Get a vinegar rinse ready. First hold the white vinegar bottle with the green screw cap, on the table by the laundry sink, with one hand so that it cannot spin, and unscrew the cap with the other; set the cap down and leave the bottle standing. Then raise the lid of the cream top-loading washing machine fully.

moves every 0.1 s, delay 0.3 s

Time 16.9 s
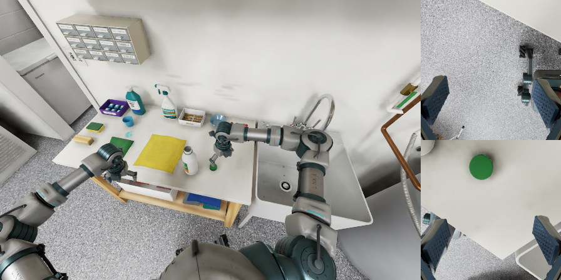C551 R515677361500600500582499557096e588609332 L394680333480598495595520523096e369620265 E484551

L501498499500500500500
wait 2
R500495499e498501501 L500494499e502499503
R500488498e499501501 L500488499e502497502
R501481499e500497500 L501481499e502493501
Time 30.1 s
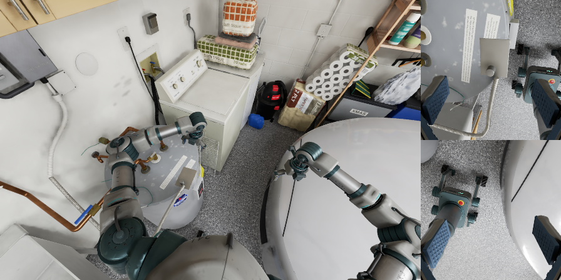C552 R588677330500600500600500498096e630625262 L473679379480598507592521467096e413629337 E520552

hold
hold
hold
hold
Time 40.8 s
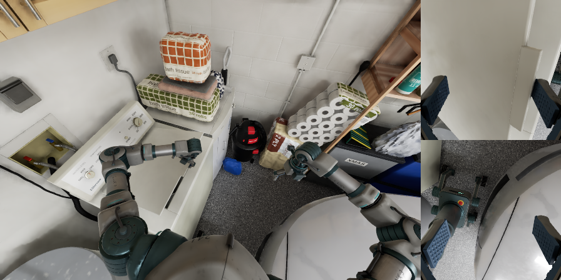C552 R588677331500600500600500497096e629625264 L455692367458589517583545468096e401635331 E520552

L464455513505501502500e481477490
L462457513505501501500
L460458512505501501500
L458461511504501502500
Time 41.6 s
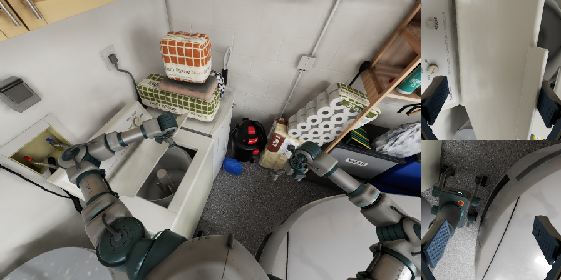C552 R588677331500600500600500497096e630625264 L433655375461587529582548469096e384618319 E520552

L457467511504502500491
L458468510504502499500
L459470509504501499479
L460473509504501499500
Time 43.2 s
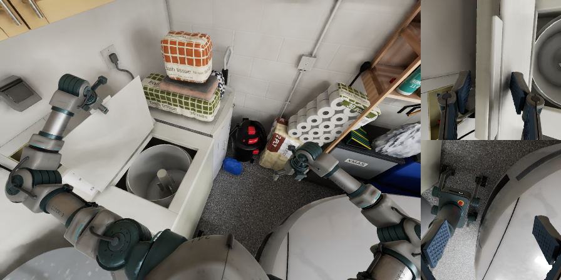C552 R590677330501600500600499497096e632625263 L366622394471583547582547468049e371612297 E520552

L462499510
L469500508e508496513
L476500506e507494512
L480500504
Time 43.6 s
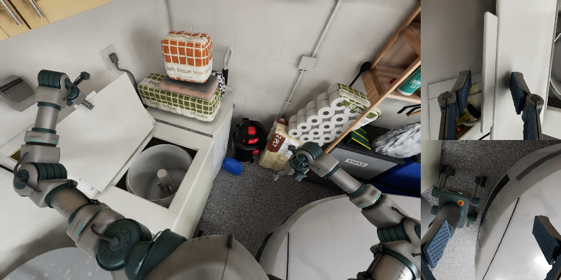C552 R590677330501600500600499497096e633625263 L348623399471583547583546469049e375612302 E520552

L485500503500500501500
L488499502
L491499501
L494499500
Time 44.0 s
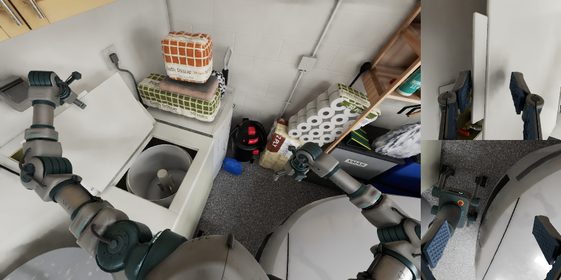C552 R590677330501600500600499497096e633625263 L339625402471583547583546469049e378611306 E520552

L494499500
hold
hold
L496497499501500501540
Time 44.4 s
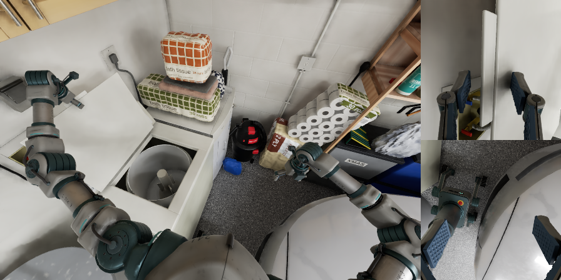C552 R589677330500600500600500497096e631625263 L336624403472584547583546468050e377610308 E520552

L498493498501500501540
L504487496501500501540
L512482494500500501531
L522481490
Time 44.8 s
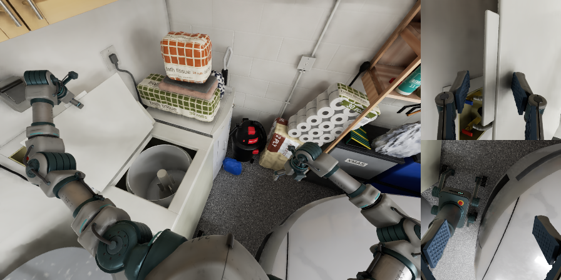C552 R589677330501600500600499498096e632625263 L336624403472583547583546469066e378610308 E520552

L531483486500500500500
L538489481
L543494479
L544497478500500499500
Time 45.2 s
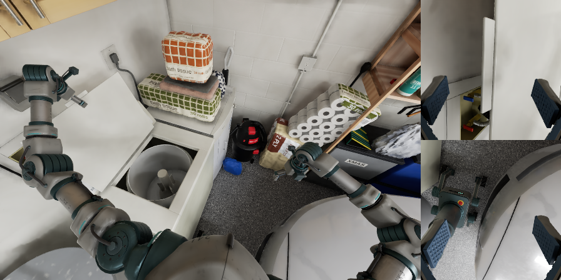C552 R590677330501600500600499498096e633625262 L345617399471583547583547469096e377610304 E520552

L544498478
L542499480
L537499482
L527499486
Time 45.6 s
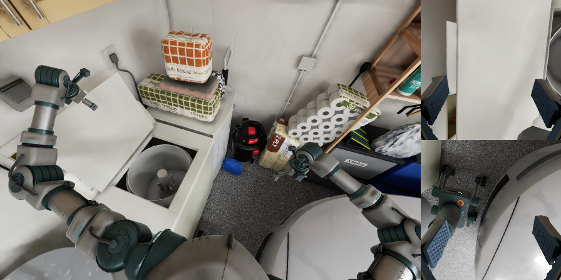C552 R590677330501600500600499497096e633625263 L362616391470582548582548470096e372612297 E520552

L518499490
L509499494
L503499497
hold
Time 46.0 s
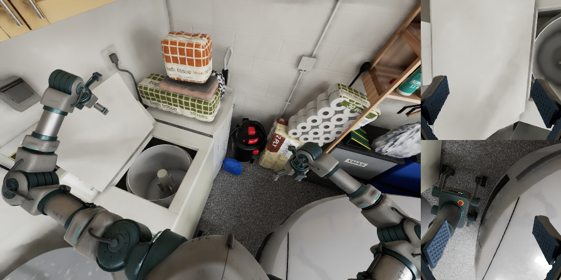C552 R590677330501600500600499497096e633625263 L374616386470583548582548469096e371612294 E520552

hold
hold
hold
L502497498
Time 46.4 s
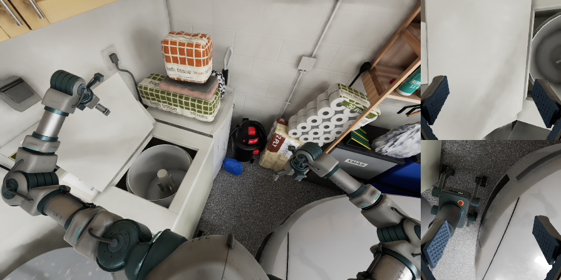C552 R590677330501600500600499497096e633625263 L374616386471583547583547469096e371612294 E520552

hold
hold
hold
hold
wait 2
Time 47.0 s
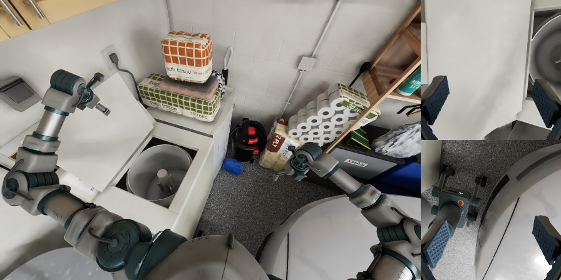C552 R590677330501600500600499498096e633625263 L375616386471583547583547469096e371612294 E520552

hold
hold
hold
hold
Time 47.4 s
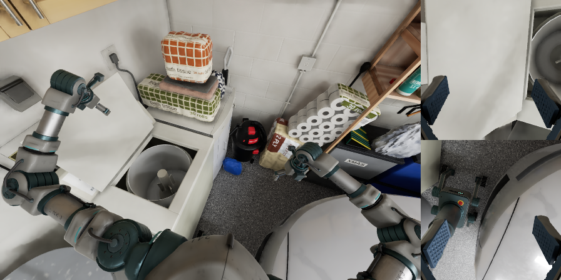C552 R590677330501600500600499497096e633625263 L375616386471583547583547469096e371612294 E520552

hold
hold
hold
hold
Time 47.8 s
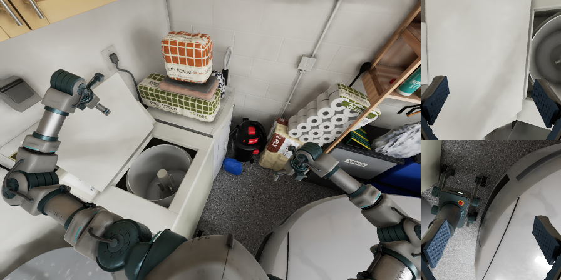C552 R590677330501600500600499497096e633625263 L375616386471583547583547469096e371612294 E520552

done
